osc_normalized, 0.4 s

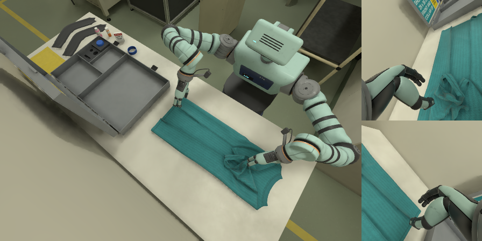R 558 -181 242, -7 0 -100, 99 10 -7, 38, tips 12 14 105, 18 65 105, 3 65 105. L 566 217 180, -1 0 -100, -81 58 1, 40, tips 12 -13 104, 18 -66 105, 3 -66 105. Base. Camera 839 72 906, -28 -28 -92, -63 77 -4

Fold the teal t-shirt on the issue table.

[0.000, 0.000, 0.000, 0.000, 0.000, 0.000, 0.05, 0.000, 0.000, 0.000, 0.000, 0.000, 0.000, 0.000, 0.000, 0.000, 0.023, -0.031, -0.224, -0.003, -0.020, -0.399, 0.00, 0.000, 0.000, 0.000, 0.000, 0.000, 0.000, 0.000, 0.000, 0.000, 0.000, 0.000, 0.000]
